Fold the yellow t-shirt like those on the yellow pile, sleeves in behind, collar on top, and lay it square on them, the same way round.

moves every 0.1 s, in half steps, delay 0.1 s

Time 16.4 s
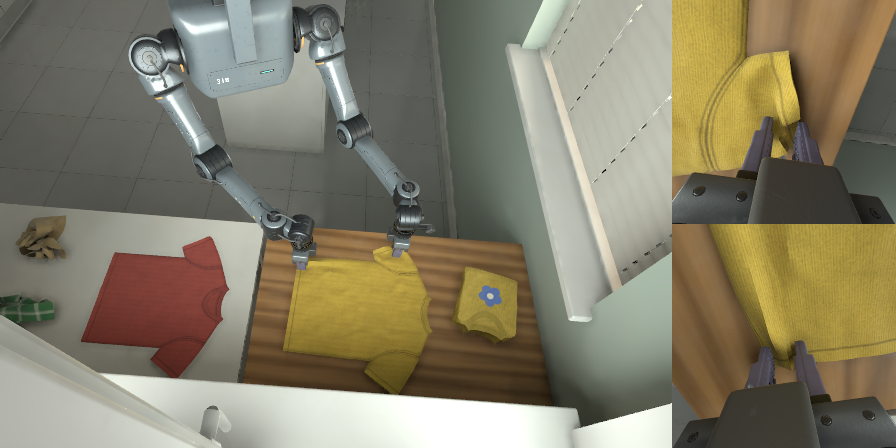C559 R485828410500600499491499400020e414766463 L564829424500600500509500600026e523765502

R497506503 L497508503500500500500
hold
R497504503
hold
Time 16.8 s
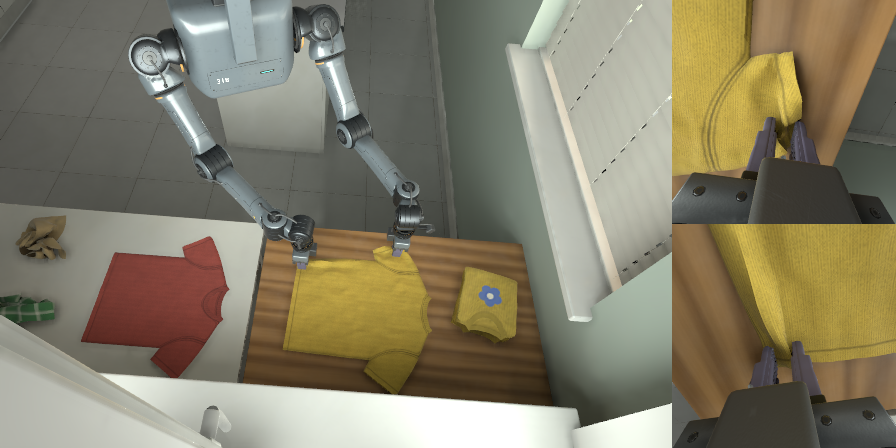C559 R485828410500600500491500400020e415766462 L564829424500600500509500600020e523765502

R497506503500500500495 L496506505500500500495
hold
hold
hold
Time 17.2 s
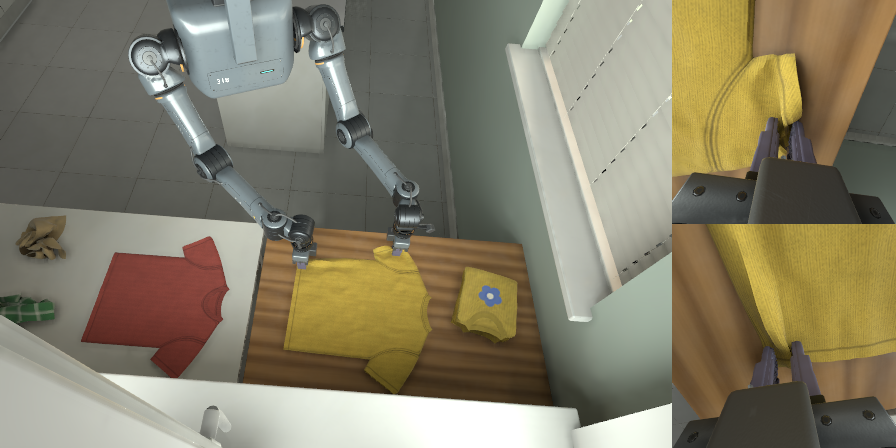C559 R485828410500600499491499400015e414766462 L564829424500600500509500600015e523765502

L497508503
hold
R497506503501500498495 L497508503502500501494
hold
R497508503
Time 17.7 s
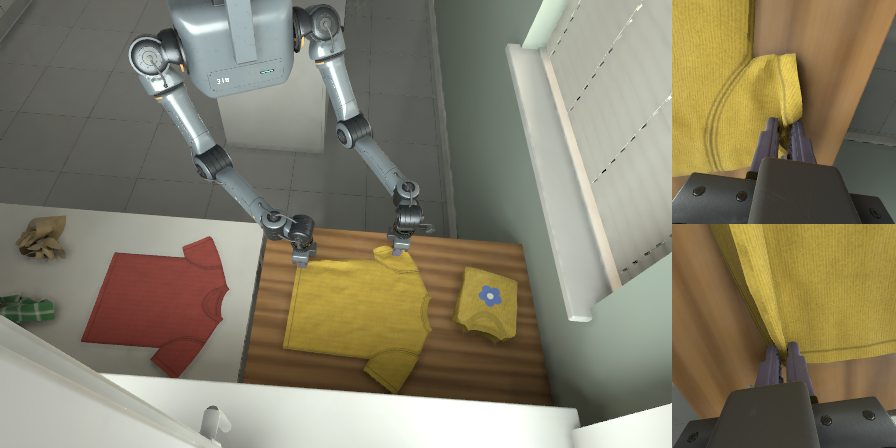C559 R485828410501600500491500400011e414766462 L564829424500600500509500600016e523765502

L497506503
R497506503
hold
R497506503502500501496 L498508506500500500497
hold
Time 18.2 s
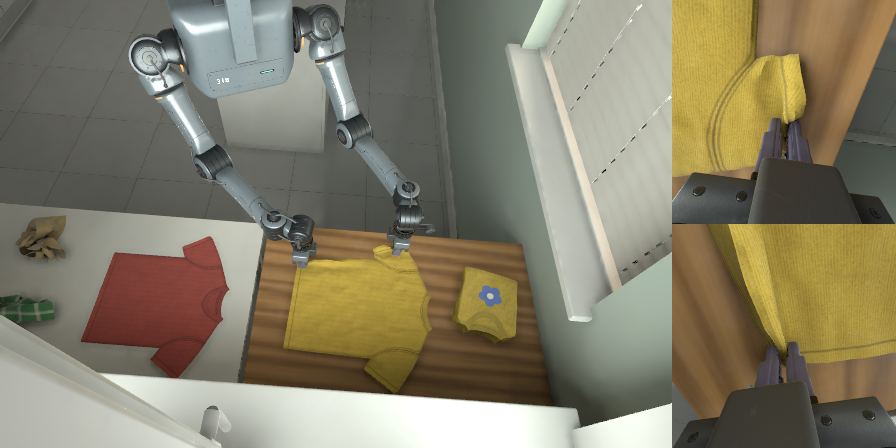C559 R485829410501600500491500400011e414766463 L564829424500600500509500600010e523765501

L499508504500500500503
hold
L496508505502500501495
hold
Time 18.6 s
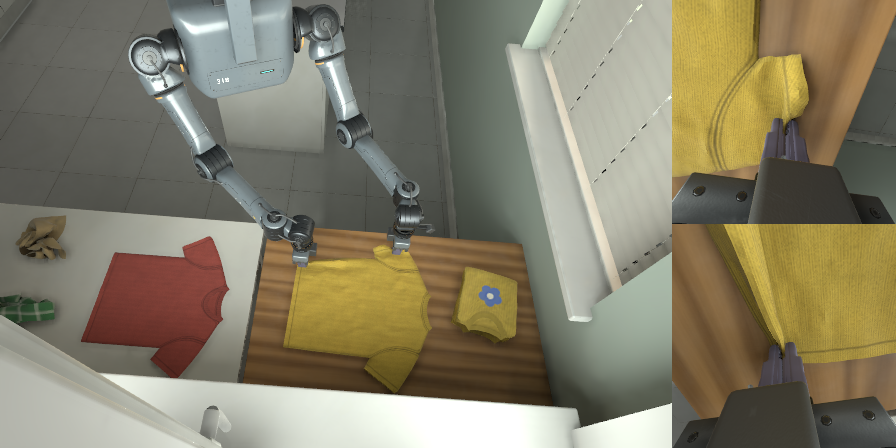C559 R485828410500600500491500400005e415766462 L564829424500600500509500600005e523765502

L499506504
hold
R497508503
L497508503
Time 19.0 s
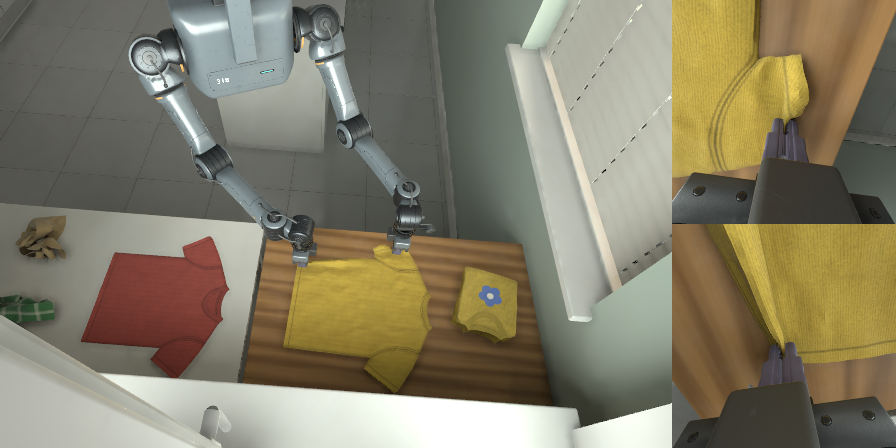C559 R485829410500600500491500400005e415766462 L564829424500600500509500600004e523765501

R497506503
hold
hold
L496506505
hold
R497508503
hold
R497506503
L499508504
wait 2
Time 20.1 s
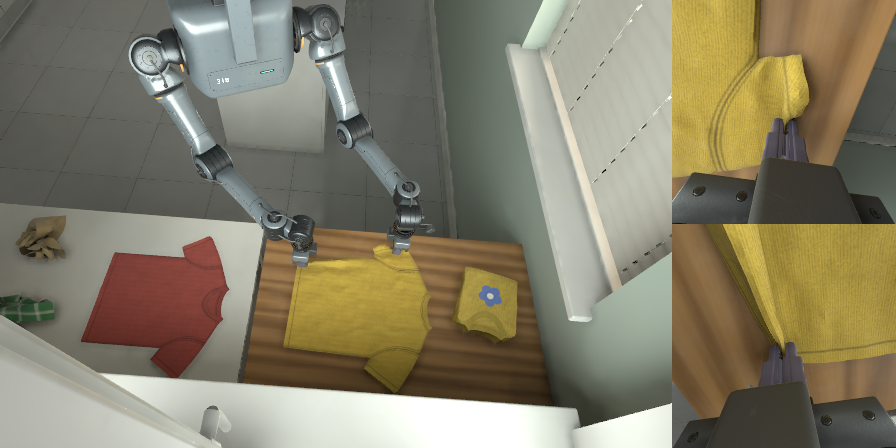C559 R485828410500600500491500400005e415765462 L564829424500600500509500600004e523765502

hold
R496508502
hold
hold
R497506503
hold
hold
hold
R497508503
hold
hold
hold
R497506503
hold
hold
R497508503
hold
hold
hold
R497506503
hold
hold
hold
R497508503
hold
hold
R497506503
hold
hold
hold
R497508503
hold
hold
hold
R497506503
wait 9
R497506503500500497500 L498506506
R496504505 L496506507
R494502508499500494500 L495504509
R494502511499500492500 L495502512
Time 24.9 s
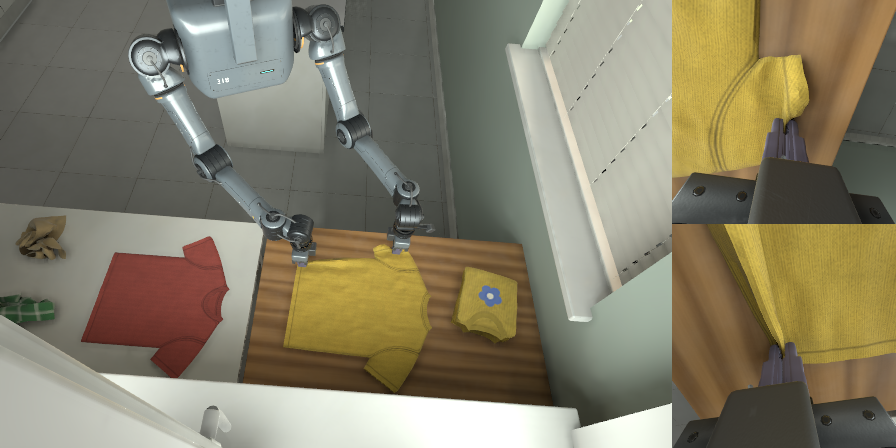C559 R485828410502600500491500400005e414766463 L564828425500600500509500600004e523765502

R493500512499500492500 L494500513
R494496513500500490500 L493498515
R494496516500500490500 L493496515
R493494518499500489500 L492496519
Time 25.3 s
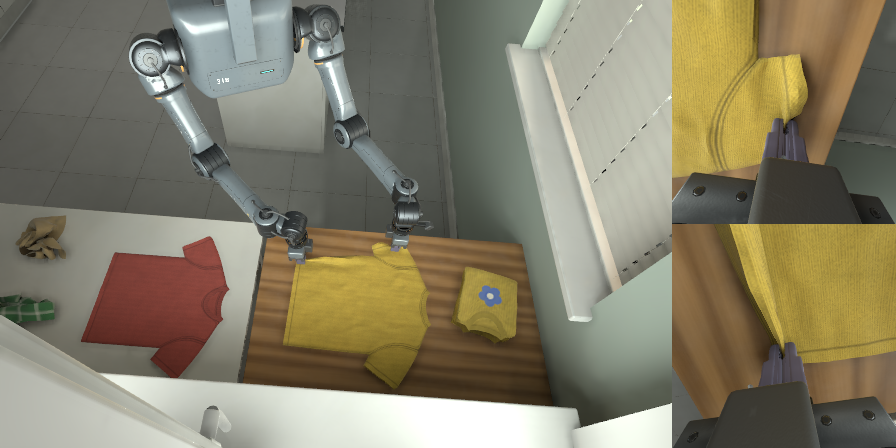C559 R484828413509600499491500400005e411770467 L563828427500600500509500600004e521767503

R491494521499500489500 L493494521
R489496522499500492500 L492494522
R491496524499500492500 L491496524
R490496525501498493500 L490496525501500498500
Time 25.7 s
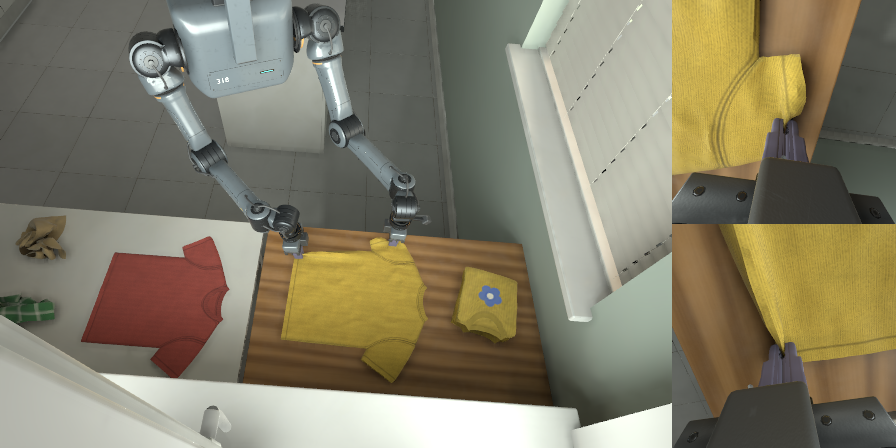C559 R482826417516599498491500400005e408774475 L561827432500600500509500600004e518770506

R489496530499498494500 L489498530
R489496530499500494500 L487498531
R487498531499500494500 L487498531500500500500
R486498533501500496500 L488498534
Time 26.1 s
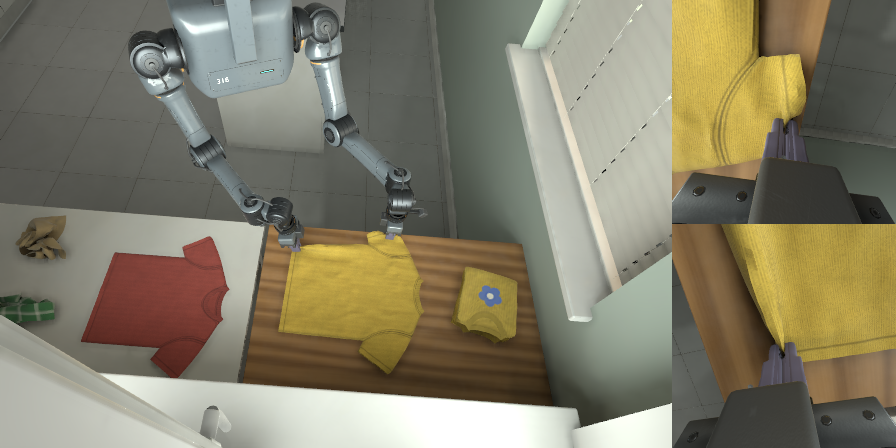C559 R479825423521598498492500400005e405777482 L559826438500600500508500600004e513773510

R486498535500500497500 L486498535
R485500537500500497500 L485498537
R483500540500500497500 L483498540
R483500543 L484500541
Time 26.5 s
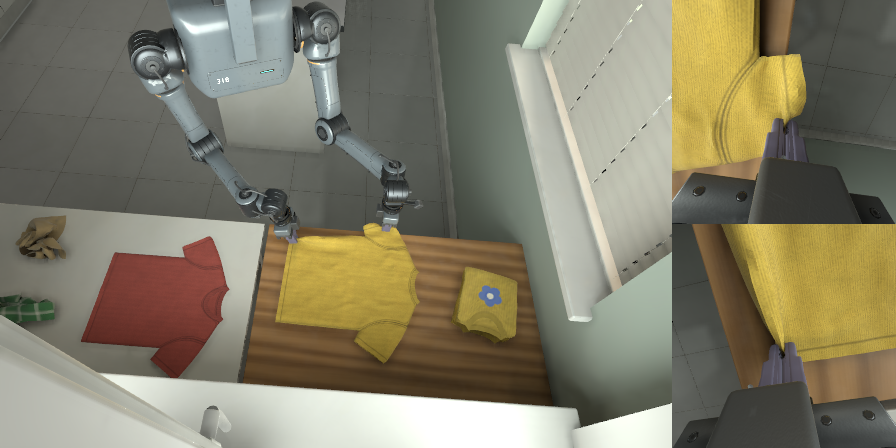C559 R476825431524597498492500400005e401779491 L556825446500600500509500600004e506776515

R483500546501500498500 L483500543
R483500543 L483500546
R483502543 L482502544
R483502543 L483502543
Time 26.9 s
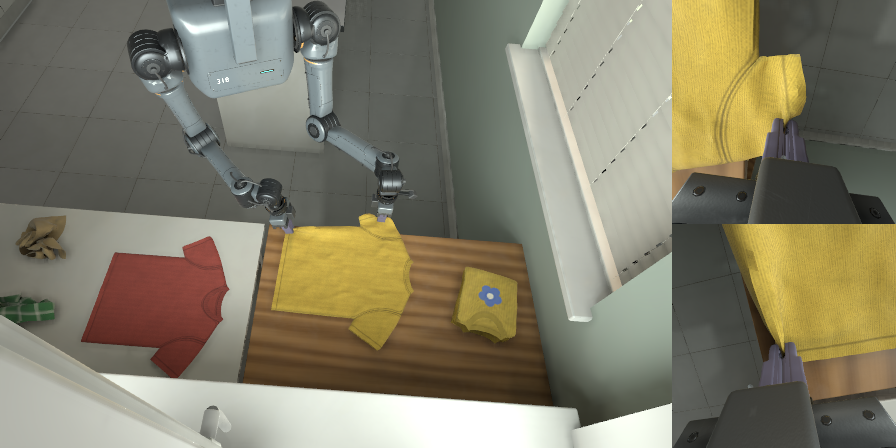C559 R472825441525597498492500400005e397780500 L552825456500600500508500600004e498779520

R485502537 L485500537
R487502531 L489500530
R491502524 L492502522
R493500515 L494502516
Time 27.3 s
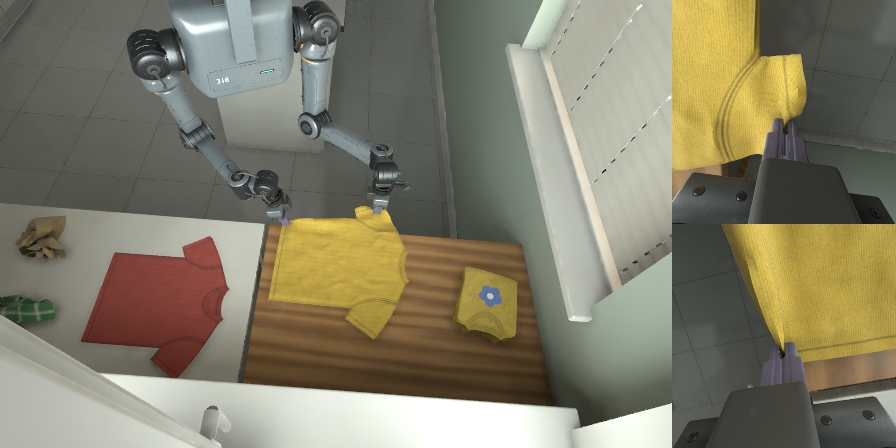C559 R469825449525597498492500400005e391781506 L549825463500600500508500600004e491780525

R495500509 L495500509
hold
R500500500498500499500
hold
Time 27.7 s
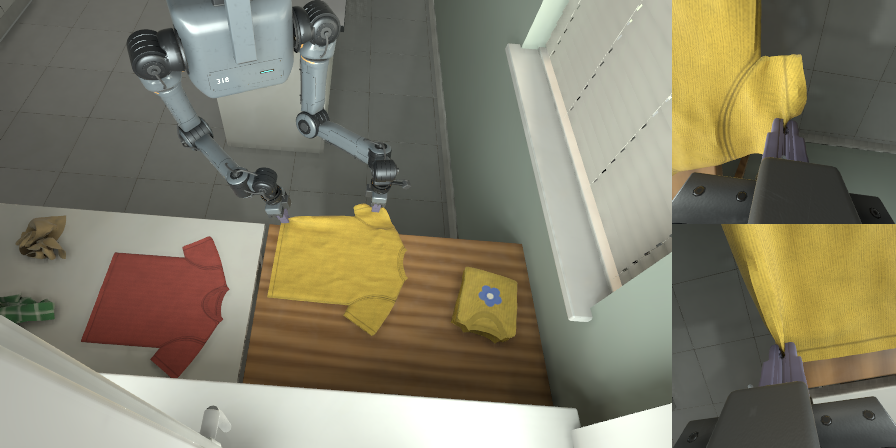C559 R468825450525597498492500400005e390781507 L548825465500600500509500600004e489780526

hold
hold
hold
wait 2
R500498500503500500500 L500496500498500496500
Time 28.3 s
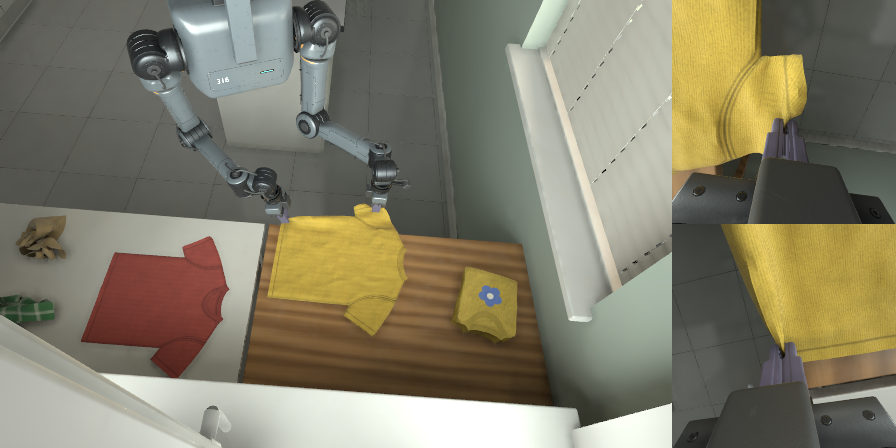C559 R468825450526597498492500400005e389781507 L548825465500600500509500600004e489780526

L500490500495500493500
R502496501499502502500 L500484500494500492500
R498494499496502502500 L500480497494500492500
R498490496496500502500 L498474493492500491500
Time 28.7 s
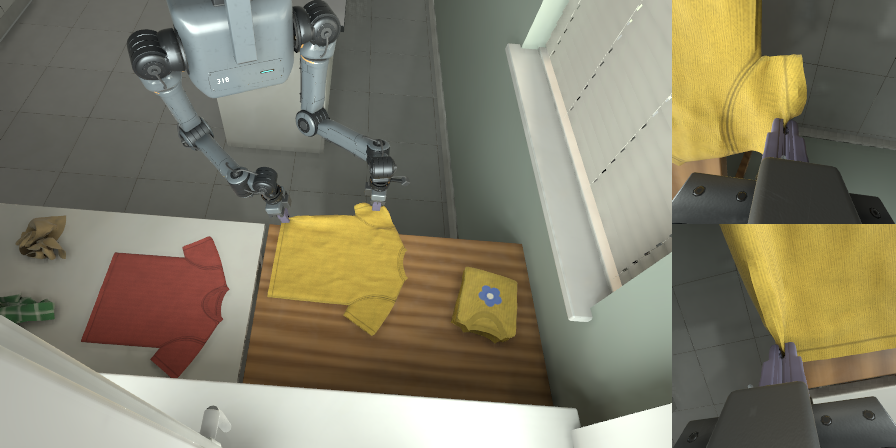C559 R468825450525597497491500400005e390781507 L548823465505600497508503600004e488781528

R500490497495500503500 L500470490492500491500
R500488497493502502500 L500468487492500491500
R499488494493502502500 L500466482492500491500
R499488494492502504500 L498466477492500491500
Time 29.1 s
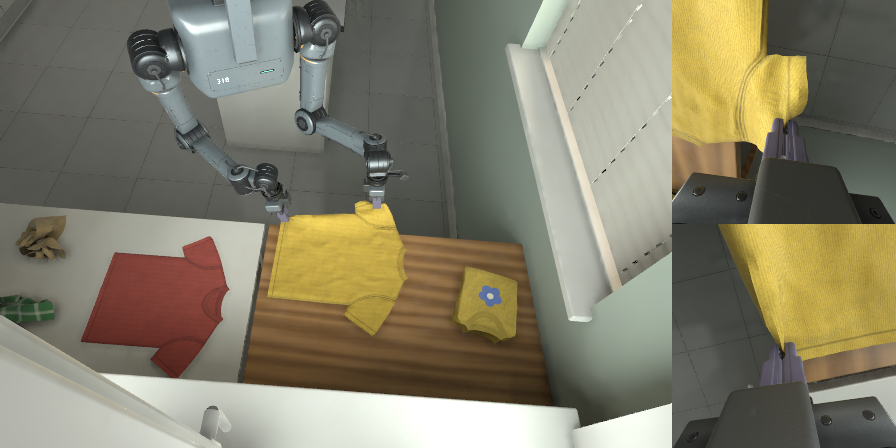C559 R468822449524597493490495401005e387781505 L548816463512599491509508599004e487781531

R499490492492502504500 L499466473494500492500
R500488490495500503500 L498468467495500493500
R500488490497500503500 L498472465495500493500
R502490488 L499474463497500495500
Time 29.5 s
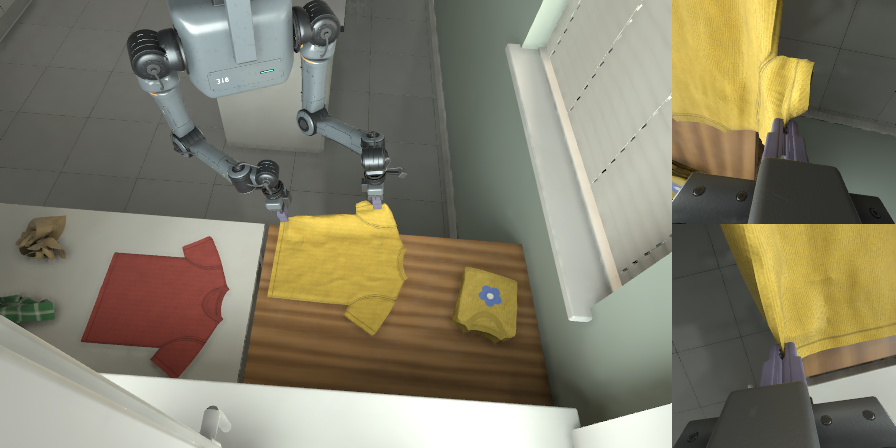C559 R468820448521597488490490401005e385782500 L547809456518597486509512599004e489781530

R499492489499500502500 L498476462497500497500
R497492487499500504500 L494480457497500497500
R499494486 L497484453
R501496486500500503500 L500488453
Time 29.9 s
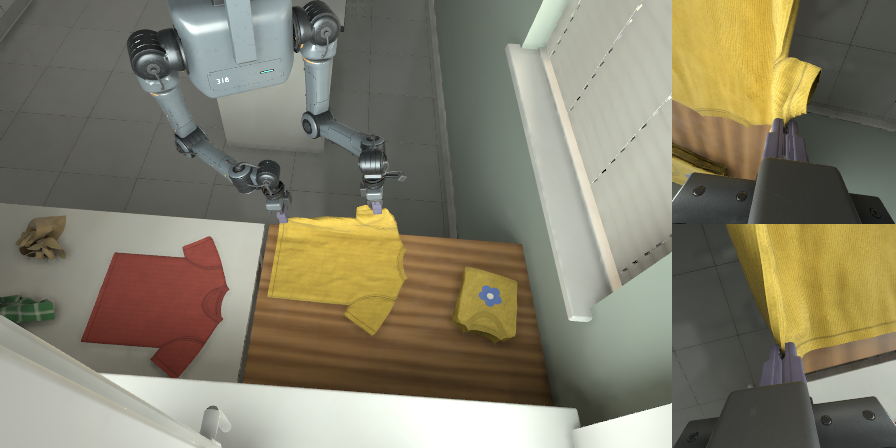C559 R468818445519597487490489401005e387782500 L546804447521597484509514599004e493780526

R500496487 L498490452
R499496486500498503500 L495494452
R499498486 L495498452500500503500
R499500486 L497502451502500504500
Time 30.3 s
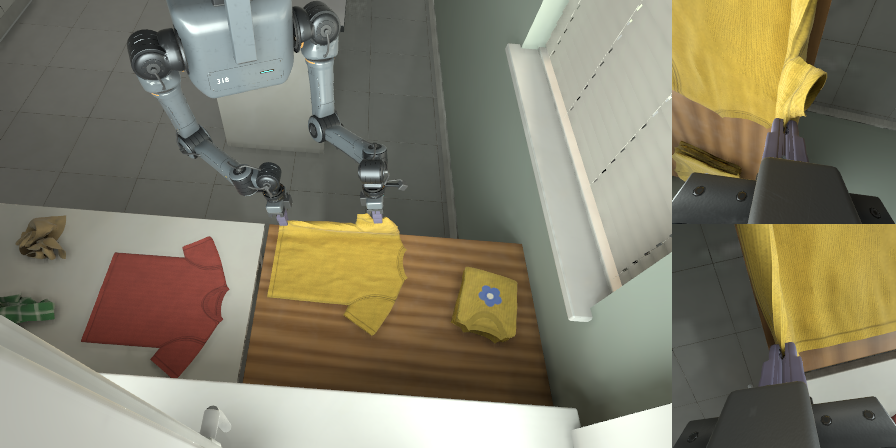C559 R468817442517598488491489401005e390781499 L546803437520597485509514599004e499778519

R499500486 L497506451502500504500
R499502486 L497510453502500504500
R500504487 L497512456503500505500
R500506487 L496516458503500505500
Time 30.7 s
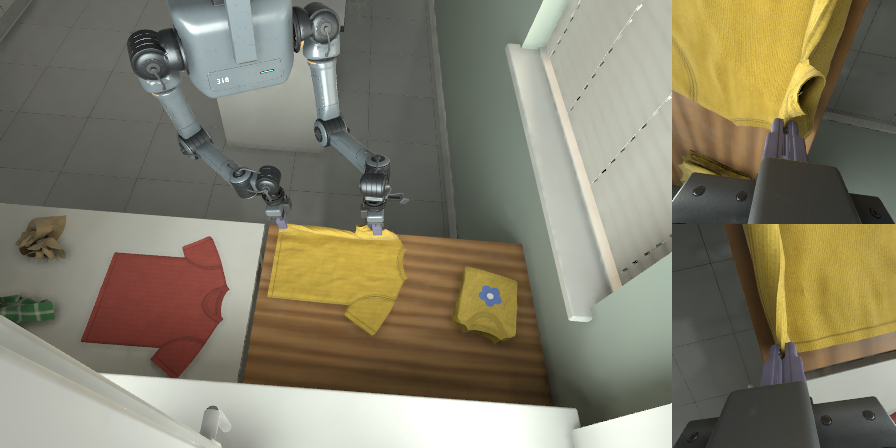C559 R468817439517598488491489401005e391781498 L545804426517598487509512599004e504775511

R497506487 L496518458503500505500
R498506490 L498522462505500507500
R500508490 L498526465505500507500
R500508490 L498528467505500507500
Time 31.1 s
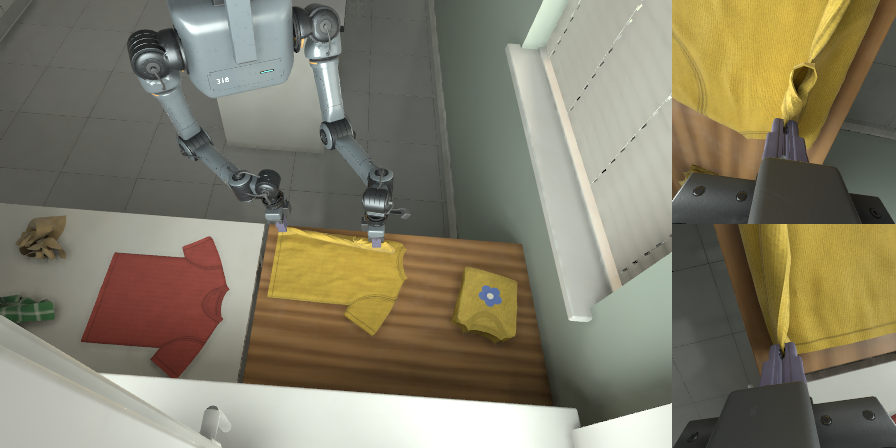C559 R467819437517598488491489401005e391781496 L545809417512599491508508599004e509771504

R499510492 L497530472505500507500
R498510493 L498532477504500508500
R499512494 L498534480504500508500
R500512497 L500532484505500507500
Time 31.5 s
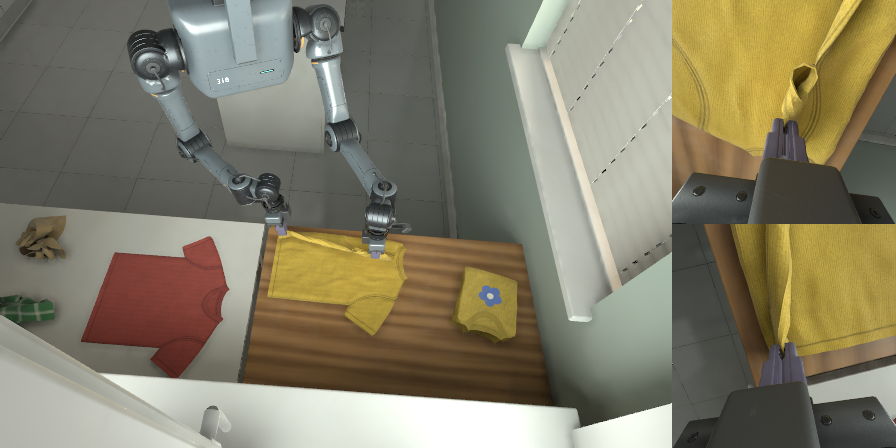C559 R467821435517598488491489401005e391781494 L544816412507600495507505600004e514766498

R500510497 L499530489505500507500
R500508497 L499526494505500507500
R498506499 L500522497503500505500
R500504500 L500518497503500503500
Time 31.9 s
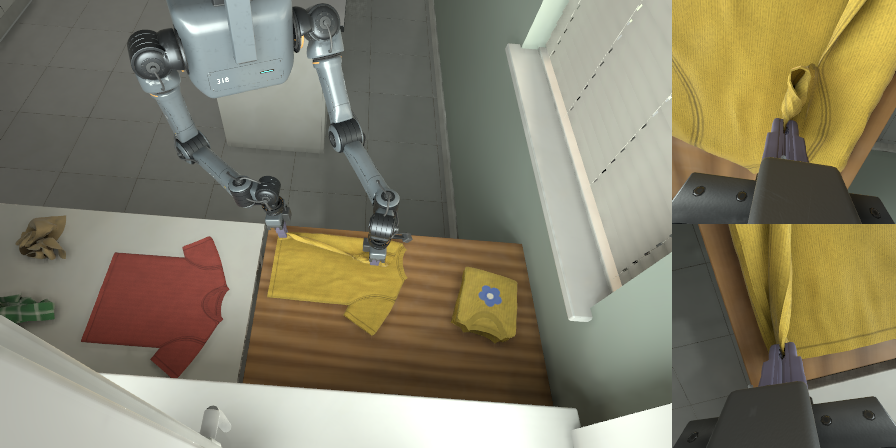C559 R467823434517598488491489401005e390781493 L544822409502600499507501600004e517762494

R500504500 L500512497502500501500
L500506500
hold
hold
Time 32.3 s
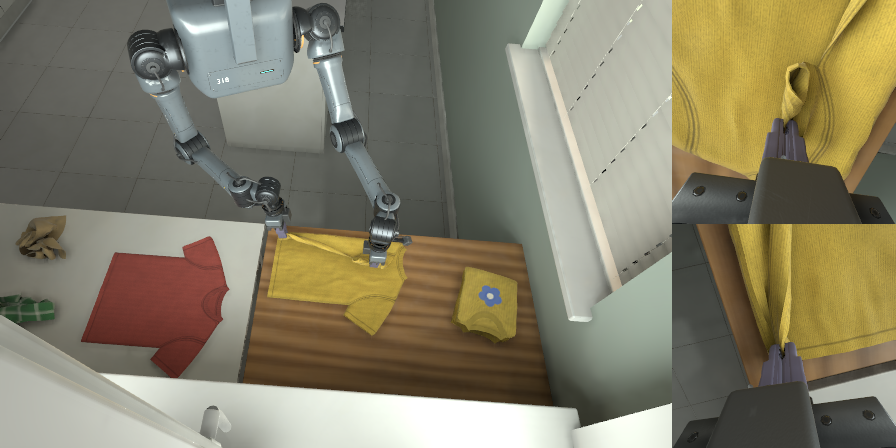C559 R467824434517598488491489401005e389781492 L544824409501600499507500600004e518761493

hold
L500500500502500501500
R500500500500500500504 L500500500502500501510
R500500497 L501498496500500500505
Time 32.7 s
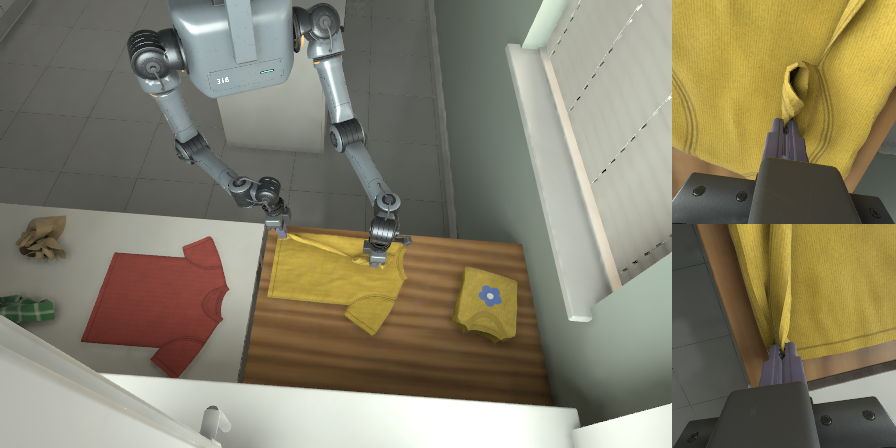C559 R467824434517598488491489401005e389781492 L544824409500600500507500600004e518761492

R499500494500500500515 L501500493500500500516
R500500490 L500500490
R499500489500498500515 L499500489500500500528
R499500489 L500498487
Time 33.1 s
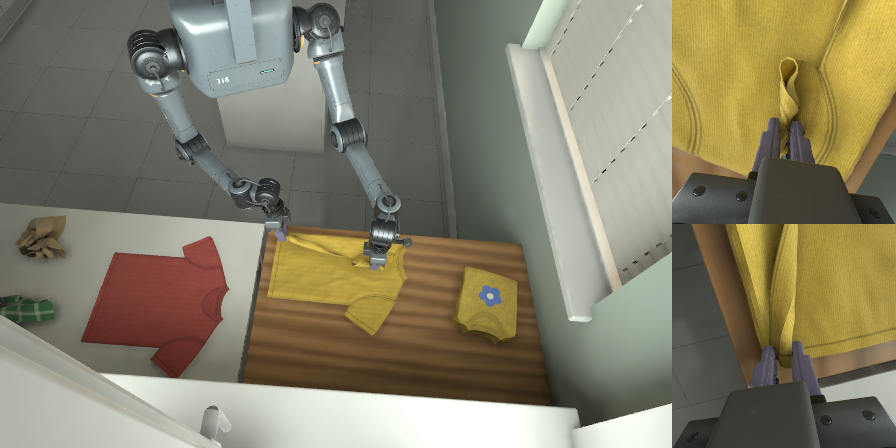C559 R467824432517598488491489401027e390781492 L544824408500600500507500600008e518759491

R500500490500500500508 L499500489500500500533
R500500490 L500500490
R499500492 L499500492
hold
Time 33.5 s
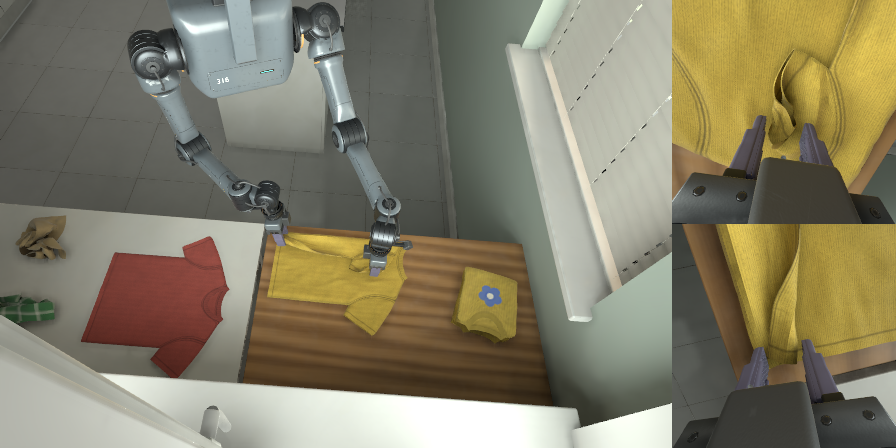C559 R467824430517598488491489401040e391781491 L544824405500600500507500600041e519757489

hold
hold
hold
R501502498499500502500 L500502500
R501504498 L501506498
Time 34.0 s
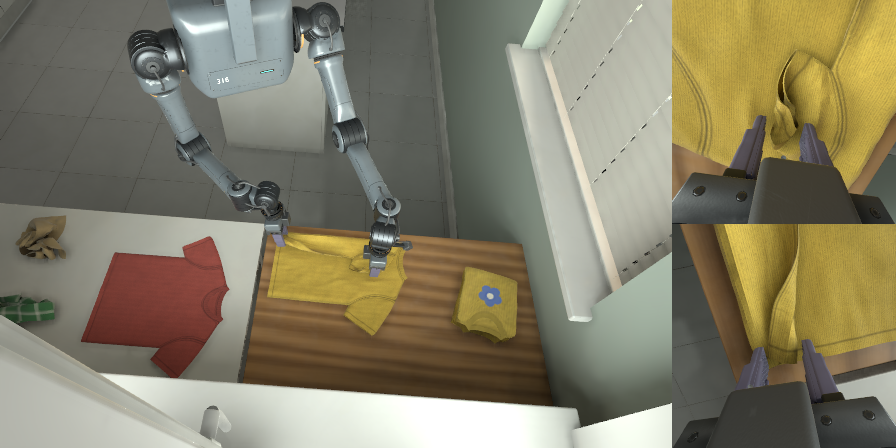C559 R467824430517598488491489401040e391781491 L544824405500600500507500600041e519756488

R498506499499500502500 L503508497
R498508499500500503500 L503508497
R499506494499500504500 L501506493496498499500
R499502492499500504500 L500502490
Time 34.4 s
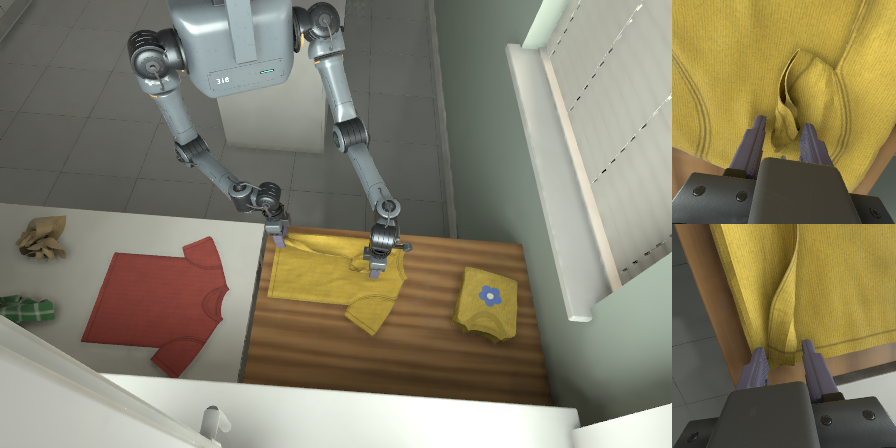C559 R467825429515598487491488401040e390781489 L544826404500600500507500600041e520756488

R497502487499500504500 L499500486494500498500
R500500482 L500498482493502499500
R499500479497500503500 L499500479493500499500
R501500477499500504500 L501498477493500499500
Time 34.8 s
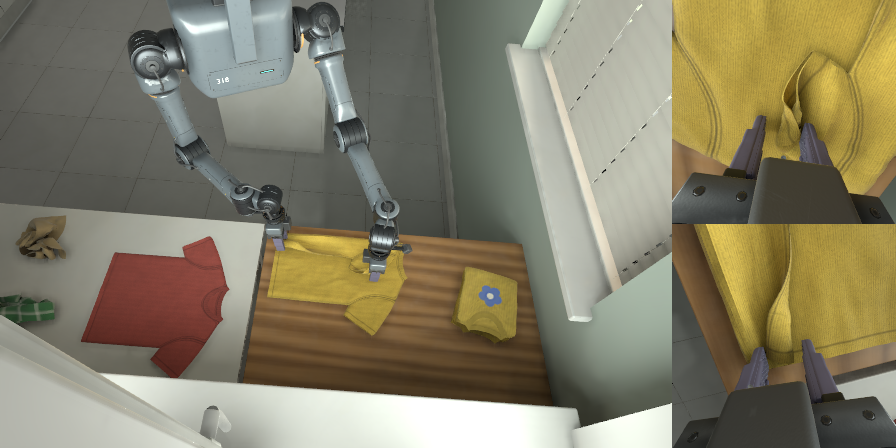C559 R467825426513598486492487401040e391780486 L544826401501600495507505600041e520755488

R499500476499500504500 L498500477493500499500
R499500476499500504500 L499500476490500500500
R498502477 L499498476490500500500
R498500477500500503500 L498498477491500498500
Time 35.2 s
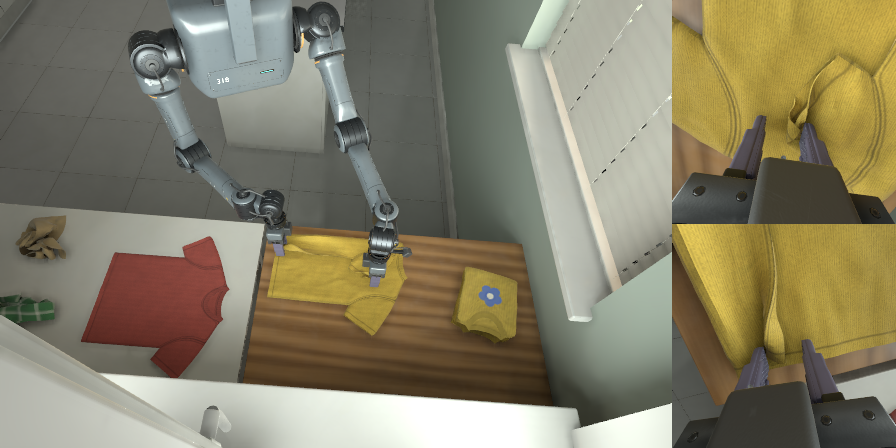C559 R467826421509599485492486401040e392779481 L544826396501599489507511599041e520754486

R498500477500500503500 L498498475490500497500
R499498476 L498498475490500497500
R499500476500500503500 L496498476490500497500
R499498476 L495496478491502498500
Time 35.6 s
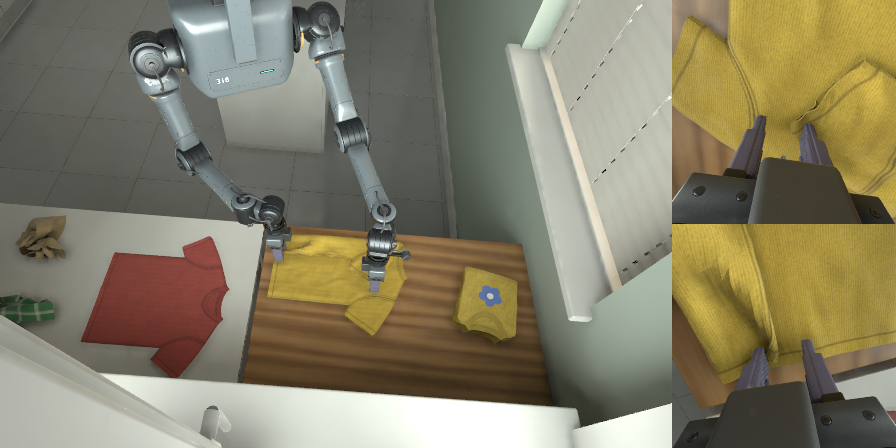C559 R466826416508599486493486401040e394778478 L543825390504598482507518598041e520753485

R499496473499502502500 L497494479491500498500
R499492473 L498488480493500499500
R496482471499500502500 L497482482493500499500
R496470471 L497472482
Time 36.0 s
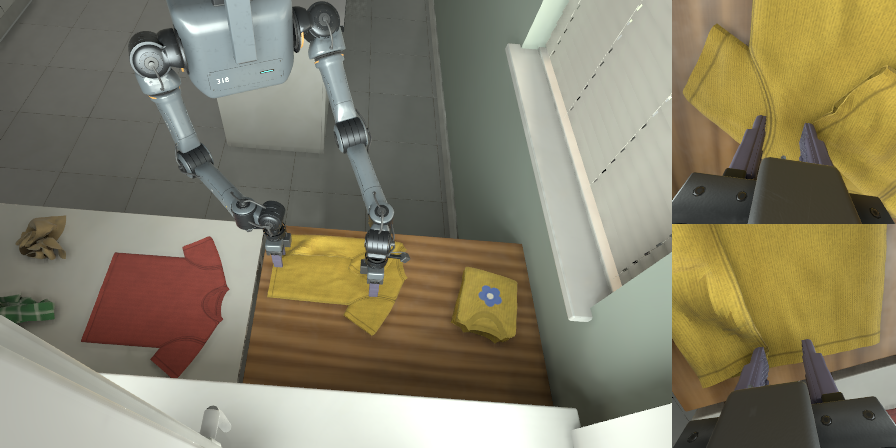C559 R466824410506599485492486401040e396777474 L543824386504597476508524597041e520752484

R496466473497500500500 L496468486496500499500
R496468476 L496468489
R497476482 L497478495498500499500
R497482487 L499482494498500499500
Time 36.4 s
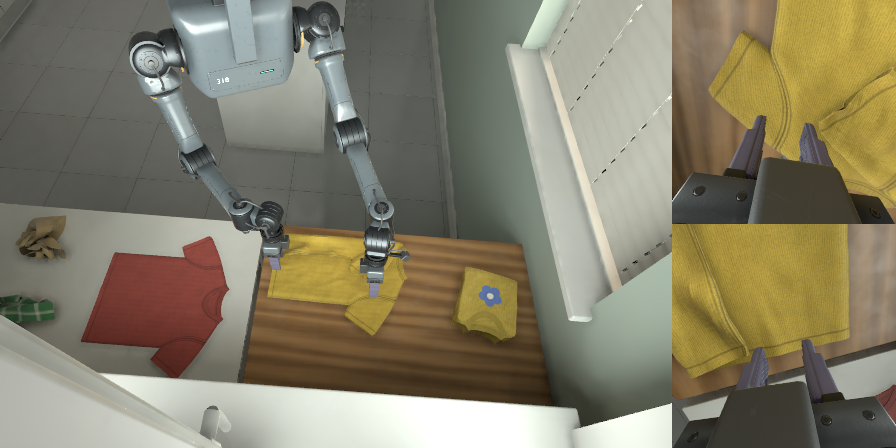C559 R465817404506599484492484402040e399776472 L542817383505596473508527596041e520752484

R499490494 L500490497
hold
hold
R498500499
hold
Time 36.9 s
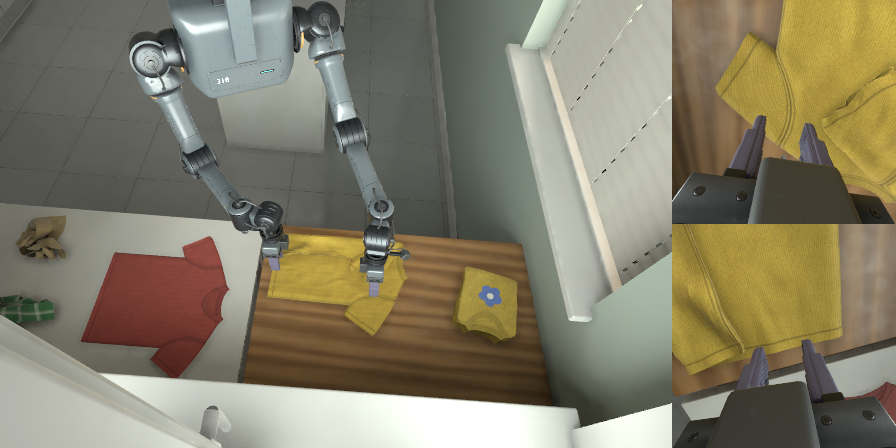C559 R465816403506599484492484402040e400775472 L542815383506596472508527596041e519752484

hold
L502500501
L503500503 B500500499
L506500505 B500500497
L508500506 B500500496
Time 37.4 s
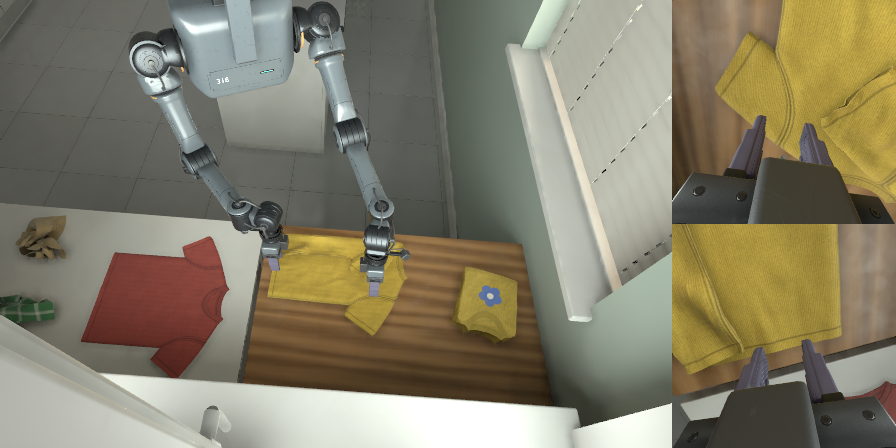C559 R464816403506599484492484402040e400775472 L542815383506596472508527596041e519752484

L511500506500498500500 B500500495
L514500509500496500500 B500500494
L515500513500496500500 B500500493
L519502515500496500500 B500500491
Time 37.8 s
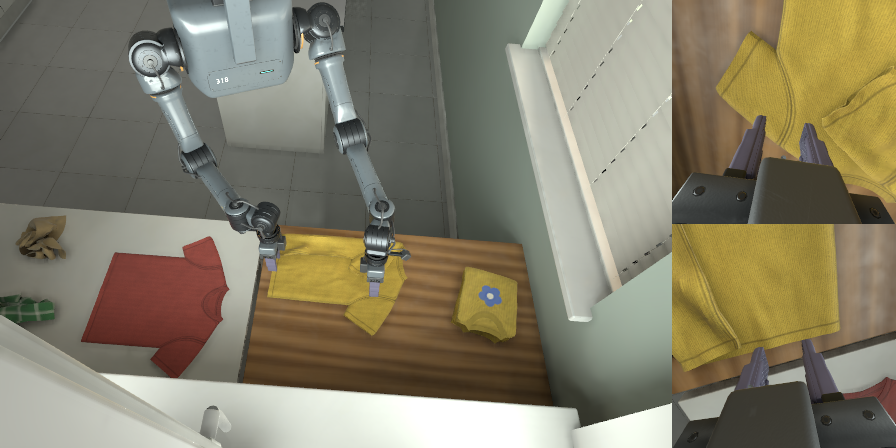C559 R462816403505599484490484402040e400775472 L542815383506596472508527596041e520753484

L520502516500496500500 B500500490
L523500516500496500500 B500500489
L526500519500496500500 B500500488
L529500521500494500500 B500500486
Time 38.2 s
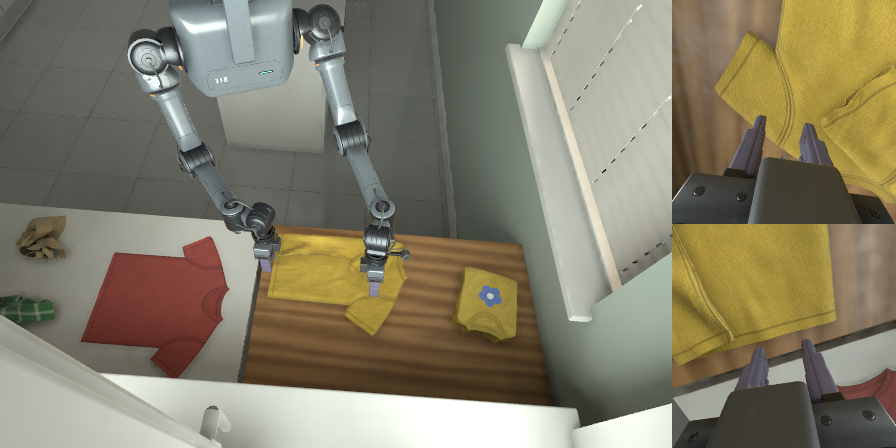C559 R458816402505599484487484402040e398775473 L542815383506596472508527596041e520755484

L529500524500494500500 B500500485
L529500524500494500500 B500500485
L532500527500494500500e503518521 B500500484
L537500528500492500500e502518523 B500500483
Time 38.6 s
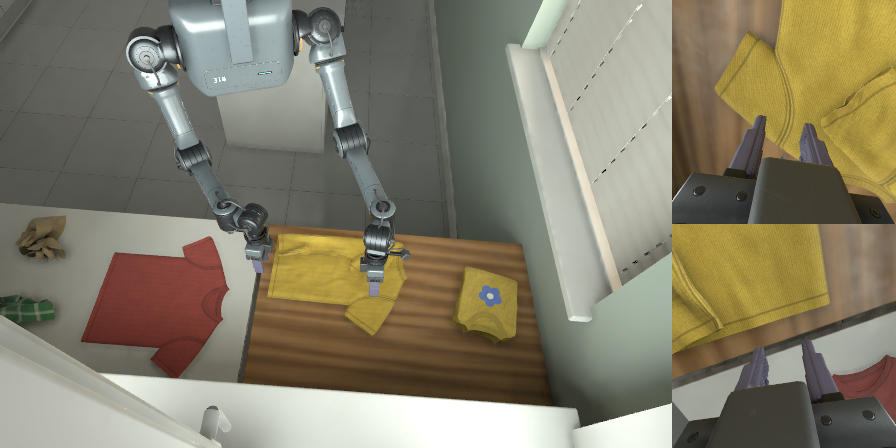C559 R452816401504599483483484403040e395775475 L542815383506596472508527596041e520758484

L538502529500492500500 B500500482
L538500529500492500500 B500500481
L540500530500492500500 B500500480
L543500533500492500500 B500500479
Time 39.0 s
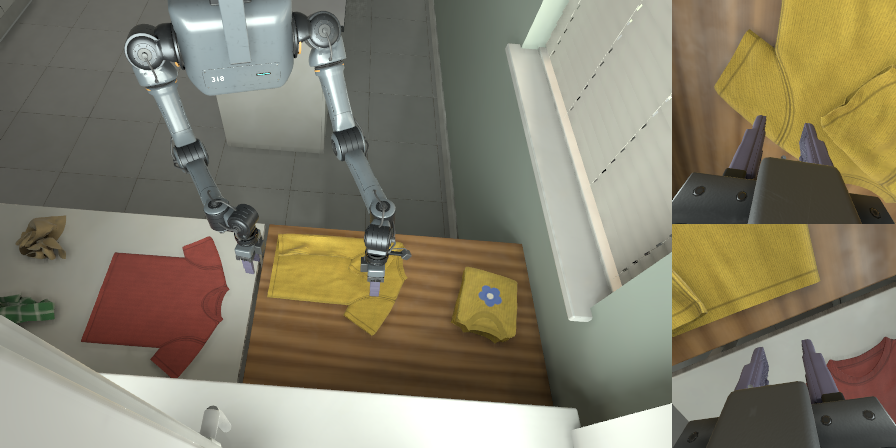C559 R445816400503599483477484404040e392775477 L542815383506596472508528596041e519761484

L543500536500492500500 B500500478
L543500536500492500500 B500500478
L546502535500490500500 B500500478
L548500537500490500500 B500500477
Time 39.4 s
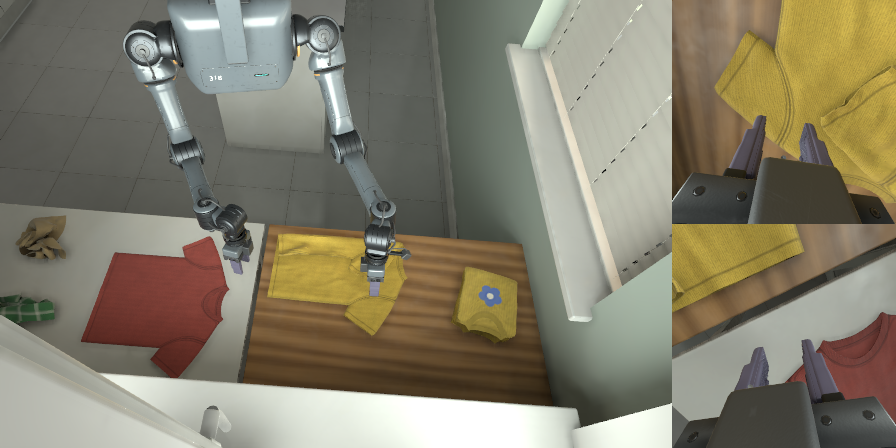C559 R436816399502599483471484406040e389775480 L542815383505596472508528596041e518764484

L549500538500490500500 B500500477
L549500538500490500500 B500500476
L548500539500490500500 B500500476
L548500539501490498500 B500500476
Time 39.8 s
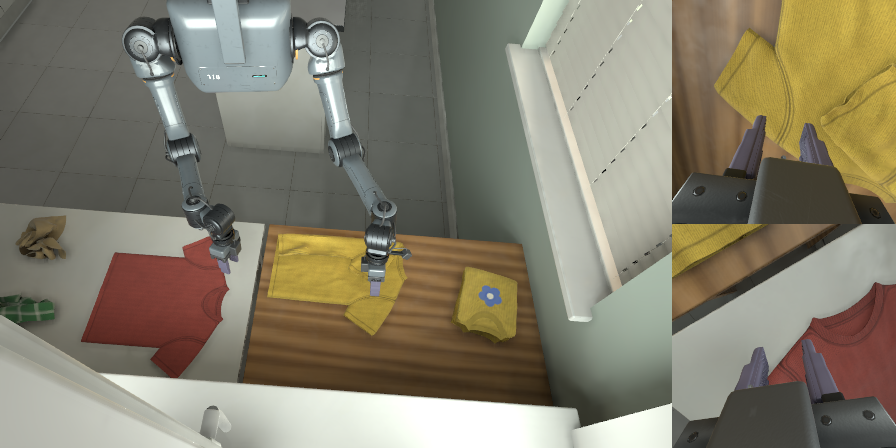C559 R427816399501599483464484408040e386775483 L543815383506596472508528596041e516767483

L549500538501492498500 B500500476
L549500538500490500500 B500500475
L551500539500490500500 B500500475
L549502541500490500500 B500500475
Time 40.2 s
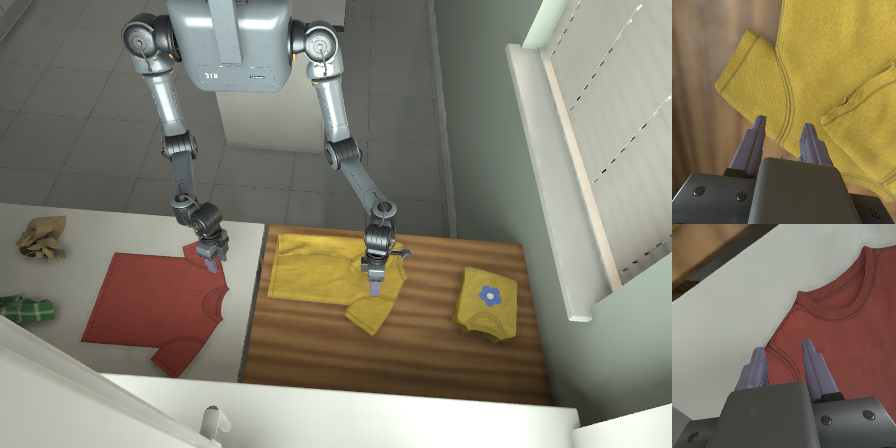C559 R417816400500599483457484411040e382775487 L542815383506596472508528596041e514770482

L551500539500490500500 B500500476
L551500539500490500500 B500500476
L549500538500490500500 B500500476
L546500538500490500500 B500500476
